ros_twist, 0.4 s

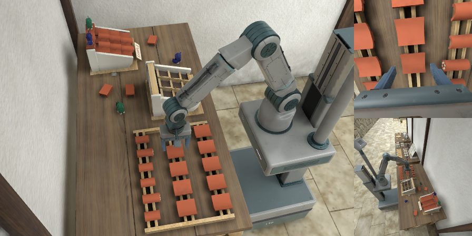R 525 85 69, -1 0 -100, 100 -5 -1, 80. Base. Camera 690 795 1169, -14 -60 -79, -97 23 1

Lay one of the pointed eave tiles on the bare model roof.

twist: {linear: {x: 0.000, y: 0.000, z: -0.068}, angular: {x: 0.02, y: -0.02, z: 0.00}}
gripper: {position: 0.080}
cmd_vel: {linear: {x: 0.000, y: 0.000}, angular: {z: 0.000}}
